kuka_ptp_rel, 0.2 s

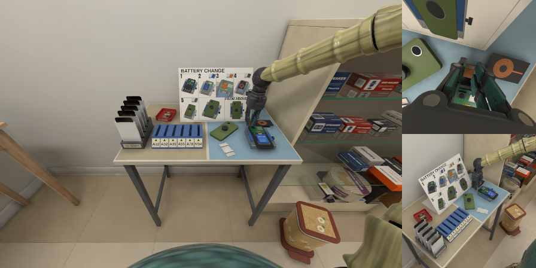R joints 148 33 15 102 -47 -55 33, 744 -361 44, 6 -1 -100, -14 -99 1, 21. Torso joints 458. Base. Camera 136 -11 468, 77 -10 -63, -12 -99 0

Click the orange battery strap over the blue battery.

PTP_REL {A1 2.13, A2 1.14, A3 -0.61, A4 0.01, A5 1.07, A6 -3.15, A7 -2.15}
GRIP(12.1)
